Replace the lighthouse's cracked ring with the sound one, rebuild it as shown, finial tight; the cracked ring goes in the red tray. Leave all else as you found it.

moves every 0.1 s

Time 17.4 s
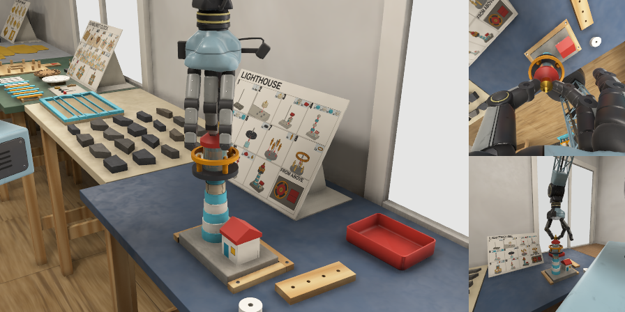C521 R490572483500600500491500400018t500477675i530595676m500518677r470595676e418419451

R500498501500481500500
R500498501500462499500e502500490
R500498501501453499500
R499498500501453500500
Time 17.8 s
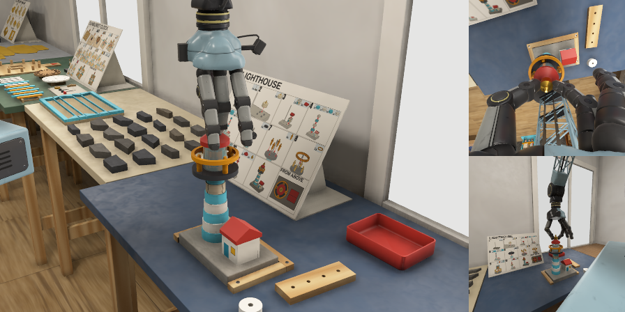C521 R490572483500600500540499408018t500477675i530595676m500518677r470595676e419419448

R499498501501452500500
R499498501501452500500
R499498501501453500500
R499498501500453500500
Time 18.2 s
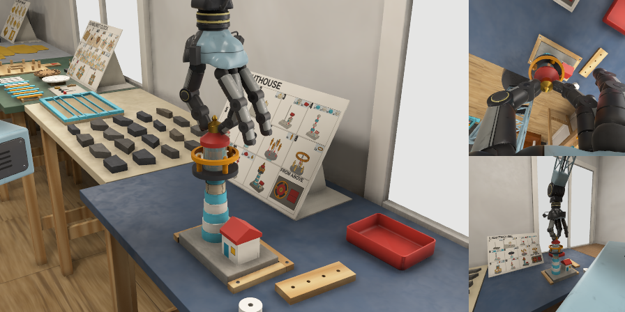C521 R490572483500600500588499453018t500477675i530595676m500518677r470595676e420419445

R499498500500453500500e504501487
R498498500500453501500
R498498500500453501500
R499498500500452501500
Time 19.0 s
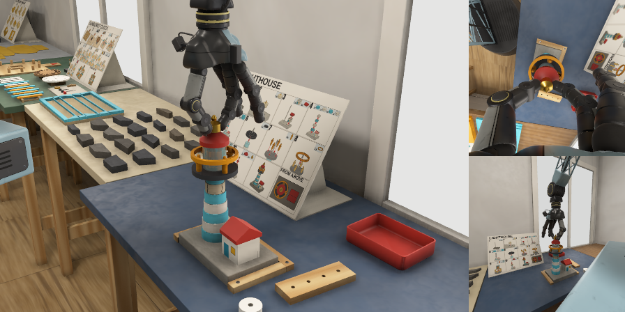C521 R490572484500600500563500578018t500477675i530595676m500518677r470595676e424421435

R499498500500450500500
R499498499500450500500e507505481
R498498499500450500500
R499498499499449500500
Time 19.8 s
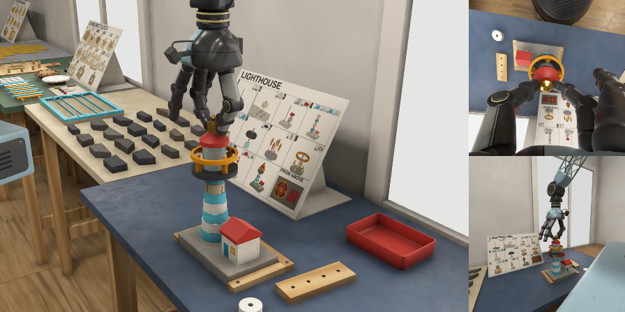C521 R490572484500600500430500572018t500477675i530595676m500518677r470595676e432427417

R500498499500446499500
R500497499500446499500t500517493m500473488e517518468
R500497499499457500500t500508497m500487495
R500498499500473500500t500499500m500499500
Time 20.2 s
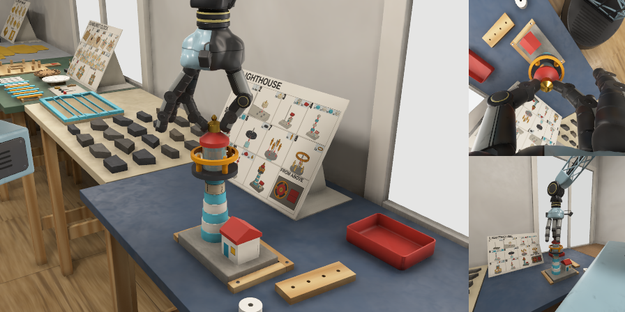C521 R490571483499600500401499513019t500477675i530595676m500519678r470595676e439434406

R500498500500487499500m500501500
Rt500499500
R500499499499515500500t500499500m500499499
R500500500500537501500t500498500m500500499
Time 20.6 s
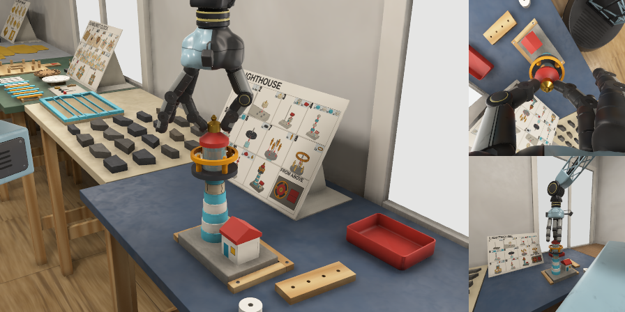C521 R490571483500600500402500520024t500475675i530595676m500522678r470595676e439434405

R499499501500551500500t500495500i500505497m500504499r500505497
R500499501500555500500i500517491m500505499r500517491e482482531
R500499500500554500500t500498500i500517491m500505500r500517491
R500500500500553501500i500516490m500502500r500516490
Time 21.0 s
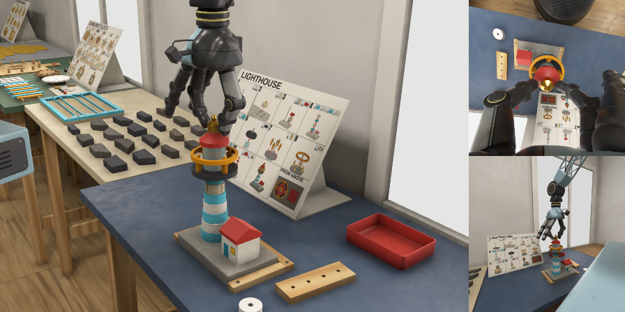C521 R490571483500600500443500582032t500471675i530611668m500527678r470611668e432427417

R500500500500552501500i500513490r500513490
R500500500500552500500i500511491r500511491e489492523
R500500499499552500500i500508493r500508494
R500500500500551501500
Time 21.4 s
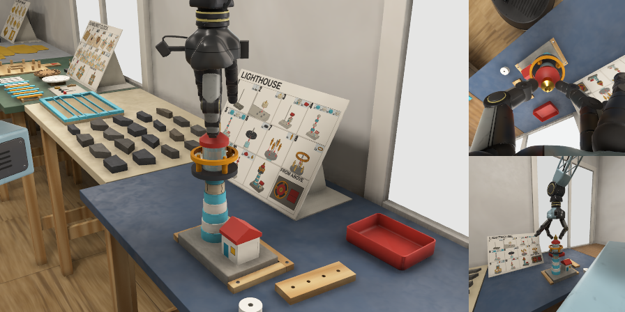C521 R490571483500600500514500599033t500471675i530623658m500527678r470623658e427423427

R500499501500550501500r500502498
R500500500500549500500e492496516
R499500500499549500500
R499500500500549500500
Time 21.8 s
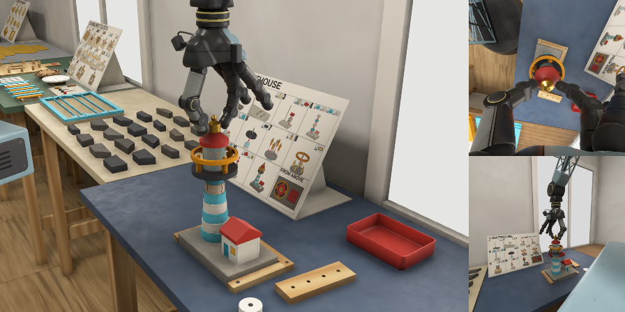C521 R490571483500600500575500566032t500471675i530624657m500527678r470624657e424421435

R500499500500548500500
R500500500500548500500
R500500500500548500500e496498510
R500500500500547501500
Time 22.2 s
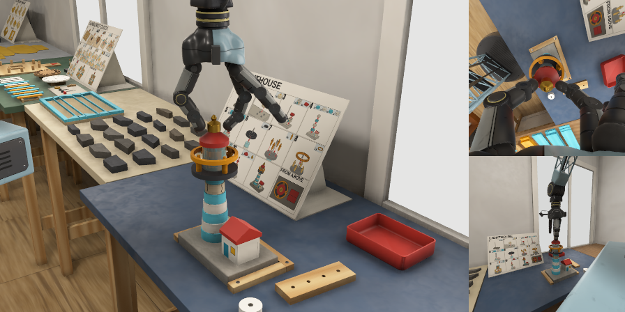C521 R490571484500600500600500504032t500471675i530624657m500527678r470624657e421419440

R500500499500547501500
R500500500500547500500
R500500501499547500500
R500499500500547500500
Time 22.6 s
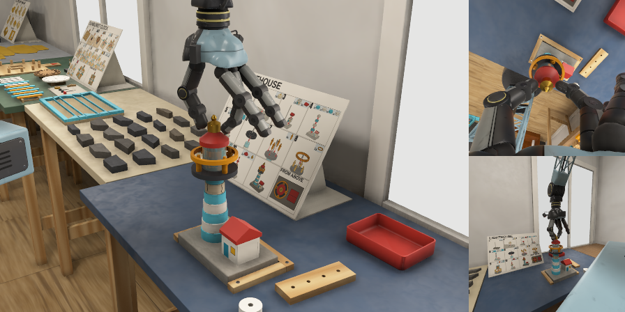C521 R490571483500600500580500441032t500471675i530624657m500527678r470624657e419419445

R500499500500548500500e496499507
R500500500500548500500
R500500501500547500500
R500500501500547500500
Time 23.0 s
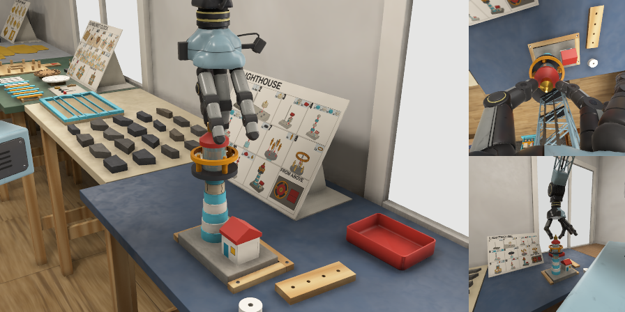C521 R490571483500600500525500403032t500471675i530624657m500527678r470624657e418418448

R500500500499546500500
R500500499500546500500
R500500500500545500500e498500505
R500500500500545501500
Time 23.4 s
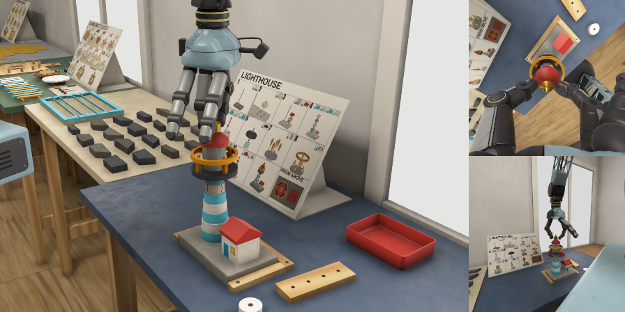C521 R489571483500600500461500408032t500471675i530624657m500527678r470624657e416418451

R500500500500540501500t500503500m500498500
R500500500500531500500t500504500m500496500
R500500500499519500500t500504500
R500499500499508500500t500504500m500496500
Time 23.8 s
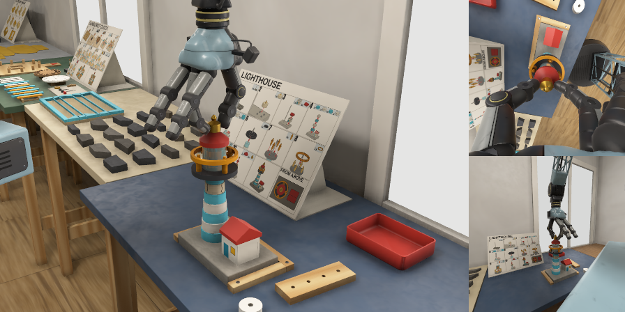C521 R490571483500600500429500430026t500475675i530624657m500524678r470624657e416418454

R501500500500502500500t500504500m500496500
Rt500504500
Rt500502500m500496499
R500500500500490500500t500510496i500496504m500485494r500495504
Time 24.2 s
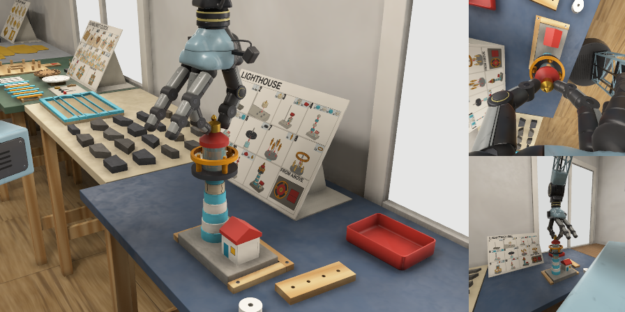C521 R490571483500600500429500430022t500477676i530624657m500522678r470624657e416418454

R499500500500473500500t500517493i500493506m500474489r500493506
R499500500500459500500t500520492i500493506m500471487r500492506
R500499500500454500500t500520492i500492506m500471487r500492506
R500499500500453500500i500492506r500492506e503500489
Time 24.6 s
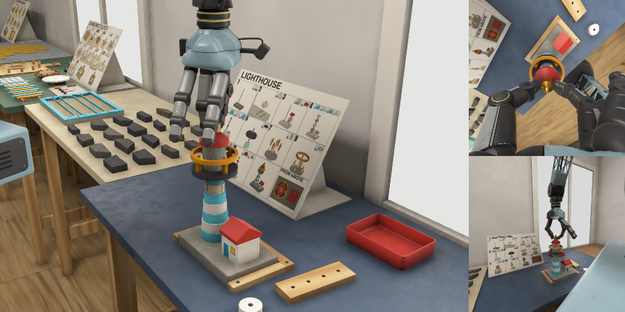C521 R490571484500600500478500403019t500478675i530615664m500520677r470615665e417418452

R499499500500453499500i500492506r500492505
R500499499501454500500i500492505m500471487r500492505
R499499499500454500500i500492505r500492505
R500499499500454500500i500492505r500492504
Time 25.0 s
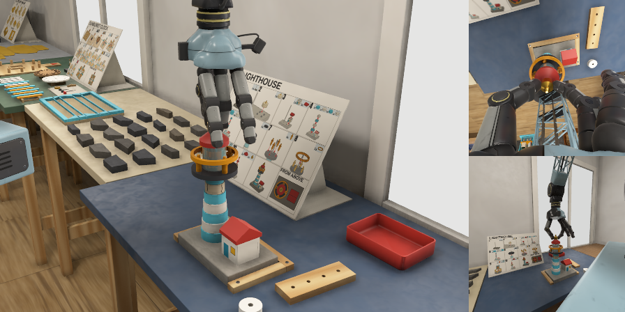C521 R490571484500600500542500409018t500478675i530606671m500520677r470605671e418419448

R500499499500454500500i500492505r500492504
R500499499501454500500i500494503r500493504e504501488
R500499499501453500500
R500499499500452500500r500496502
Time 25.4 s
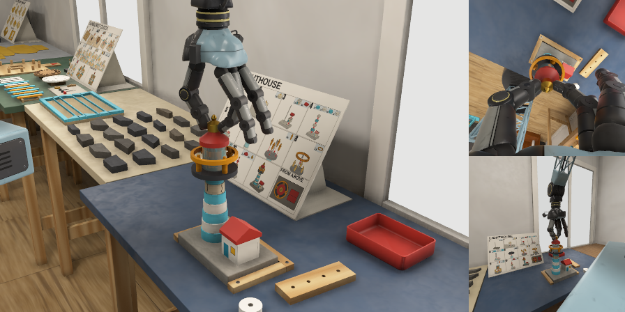C521 R490571484500600500589500455018t500478675i530598675m500520677r470597675e419419444

R500499499500452500500i500498501
R500498499500452500500
R500499499501452500500e505501486
R500499499500452500500
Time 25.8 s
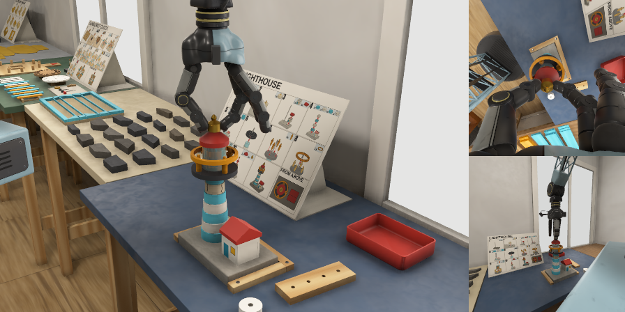C521 R489571484500600500598500522018t500478675i530597676m500520677r470595676e421420440

R501498499500452500500
R501499499500452500500
R501499499500452500500e506503483
R501498499500451500500
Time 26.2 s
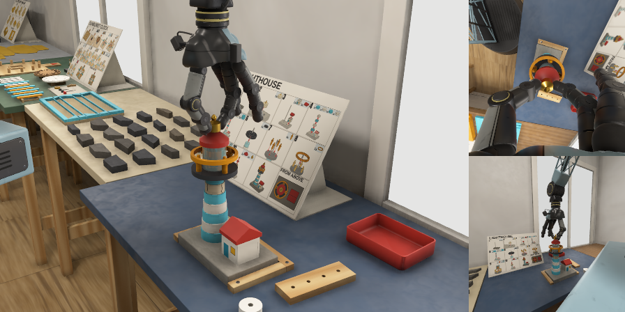C521 R489571483500600500562500579018t500478675i530597676m500520677r470595676e423421435

R501498499500451500500
R501498500501450500500
R501498500501450500500e509506480
R501499500500449500500
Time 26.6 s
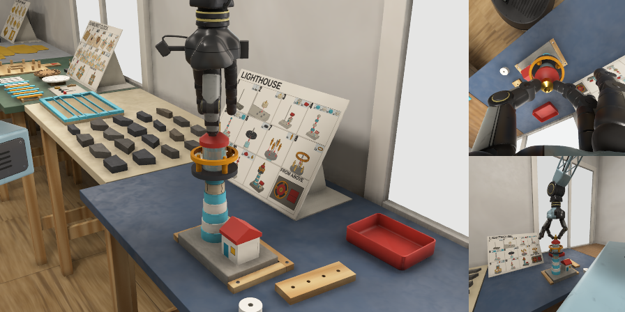C521 R489571483500600500495500600018t500478675i530596676m500520677r470595676e427423428

R501498500500449499500
R500498500500448499500e511509475
R500498500500448500500
R501498500500447500500
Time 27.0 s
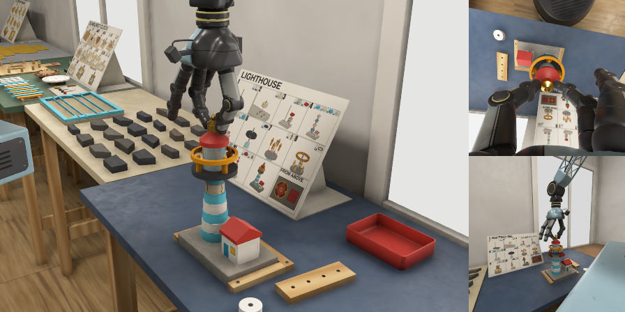C521 R490571483500600500429500571018t500478675i530596676m500520677r470595676e432426418

R500498501500446500500
R500498501501447499500t500517493i500499500m500475489e516518468
R500498500501459500500t500507497m500489496
R499498500500474500500t500500499i500501500m500500501
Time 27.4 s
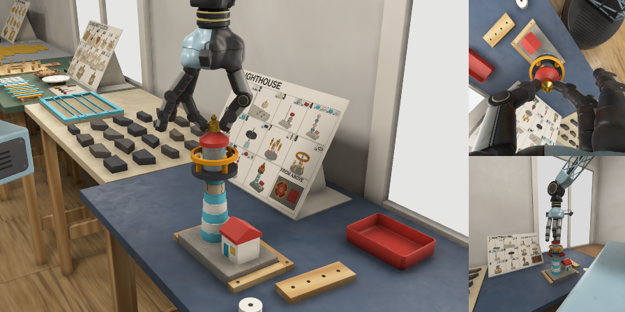C521 R490571483500600500401500513020t500478675i530595676m500521678r470595676e438433406

R499499501500488500500t500499500i500501500m500501500
R499499500500497500500
R500499500500517500500t500500499m500500499
R500500500500539500500t500499499m500502499
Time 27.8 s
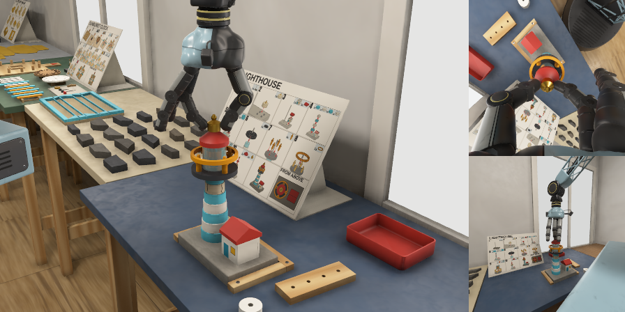C521 R490571483500600500402500521024t500476675i530597676m500523678r470595676e438433406

R499500501499552500500t500496500m500504500
R499500500499555500500e483483531
R500499500500554500500m500502500
R500500500500553500500i500510494r500511495
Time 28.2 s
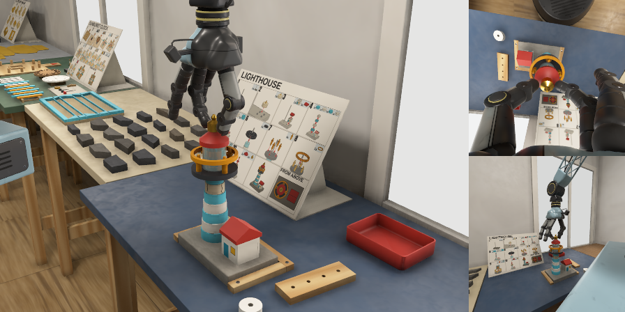C521 R490571483500600500445500583030t500472675i530597676m500526678r470595676e431426418

R500499500500552501500i500516491r500520489
R500500501500552501500t500499500i500516490m500501500r500520488
R501500499500551500500i500515490r500516489e490493519
R500500500500550500500i500511491r500511491
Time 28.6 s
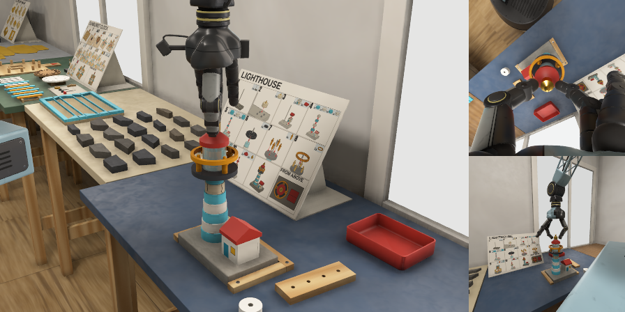C521 R490571483500600500515500599032t500472675i530617664m500527678r470619662e426422428

R500499500500550500500i500509492r500507494
R500500500500550501500i500506495
R499500500500550500500r500502498
R500500500500549500500e494497513
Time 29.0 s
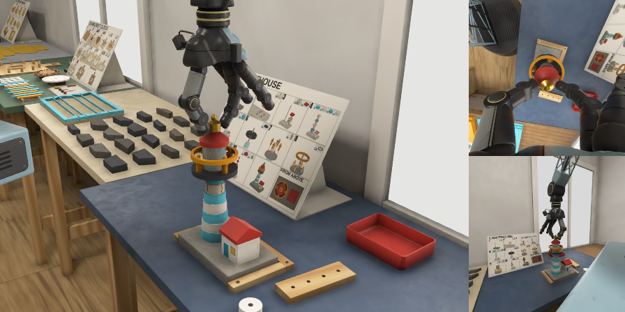C521 R490571483500600500576500565032t500472675i530625657m500527678r470624658e423420436

R500499500500548500500r500501499
R500499500500547501500
R500500500500547501500
R499500501499547500500
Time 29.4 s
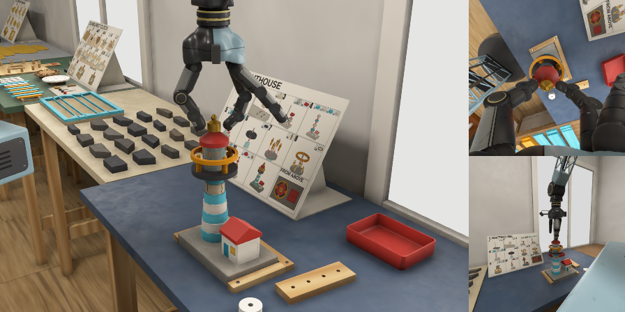C521 R490571483500600500600500502032t500472675i530625657m500527678r470624657e421419440

R500500500499547500500e496499509
R500500500500547500500
R500500499500548500500
R500500500500548500500
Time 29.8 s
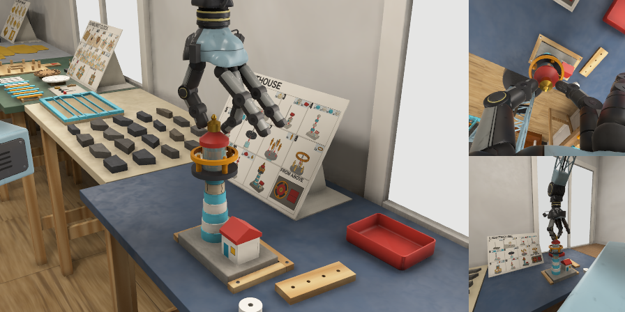C521 R490571483500600500579500439032t500472675i530625657m500527678r470624657e419419444

R499500501500547500500
R500500500500546500500
R500500500500546500500e498499506
R500500501500546500500
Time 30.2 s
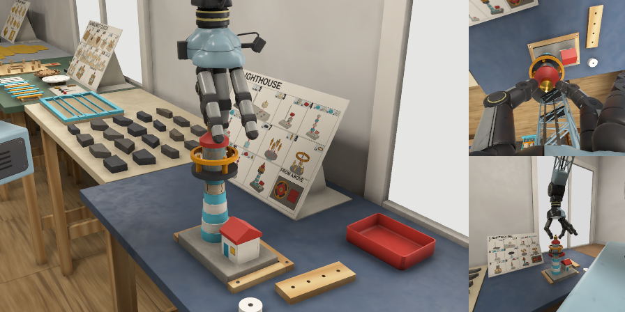C521 R490571483500600500524500403032t500472675i530625657m500527678r470624657e417418448

R500500500500545500500
R500500500500545501500
R500500500500545501500
R501500500500546500500
